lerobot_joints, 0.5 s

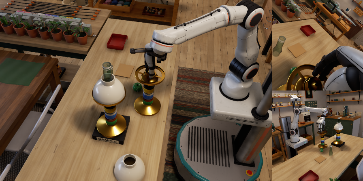R joints -37 14 84 -75 121 72, 541 195 266, -1 -1 -100, 23 -97 0, 52, tips 21 30 176, 34 104 178, 9 103 178, -14 59 81, -32 59 73. Torso joints 439. Base. Camera 459 1119 1052, 11 -70 -71, -98 -18 2
{"j1.pos": -36.6, "j2.pos": 14.2, "j3.pos": 83.8, "j4.pos": -75.1, "j5.pos": 120.9, "j6.pos": 72.1, "grip.pos": 38, "thumb_x.pos": 21.4, "thumb_y.pos": 30.1, "thumb_z.pos": 176.2, "index_x.pos": 34.4, "index_y.pos": 103.5, "index_z.pos": 178.4, "middle_x.pos": 8.6, "middle_y.pos": 102.7, "middle_z.pos": 177.6, "ring_x.pos": -14.4, "ring_y.pos": 59.2, "ring_z.pos": 81.0, "little_x.pos": -31.6, "little_y.pos": 58.8, "little_z.pos": 73.1, "t1.pos": 438.6, "forward.pos": 0.0, "left.pos": 0.0, "turn_left.pos": 0.0}

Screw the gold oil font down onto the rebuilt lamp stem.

{"j1.pos": -34.0, "j2.pos": -3.4, "j3.pos": 104.4, "j4.pos": -57.9, "j5.pos": 77.5, "j6.pos": 52.2, "grip.pos": 38, "thumb_x.pos": 21.5, "thumb_y.pos": 29.8, "thumb_z.pos": 176.2, "index_x.pos": 33.4, "index_y.pos": 103.6, "index_z.pos": 178.4, "middle_x.pos": 8.6, "middle_y.pos": 103.5, "middle_z.pos": 177.9, "ring_x.pos": -14.5, "ring_y.pos": 57.4, "ring_z.pos": 90.7, "little_x.pos": -30.2, "little_y.pos": 55.4, "little_z.pos": 84.1, "t1.pos": 438.6, "forward.pos": 0.0, "left.pos": 0.0, "turn_left.pos": 0.0}
